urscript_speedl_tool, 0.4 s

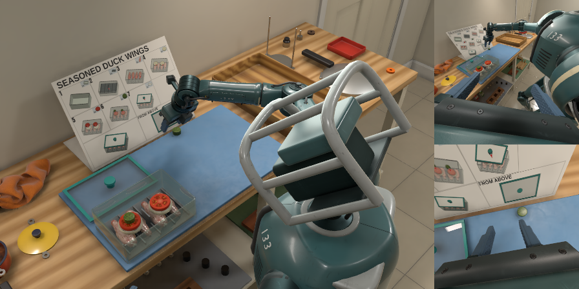R -144 960 1177, -32 89 33, 72 0 69, 52. L -87 731 408, 20 39 90, 92 24 -30, 110. Base. Camera 1921, 0 66 75, 100 0 0

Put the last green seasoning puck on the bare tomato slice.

speedl(in_tool([0.034, 0.093, 0.071, -0.03, 0.03, 0.07]), a=5) # right
rq_move(135) # right
speedl(in_tool([0.000, 0.000, 0.000, 0.00, 0.00, 0.00]), a=5) # left
rq_move(0) # left
set_base([0.000, 0.000, 0.000])
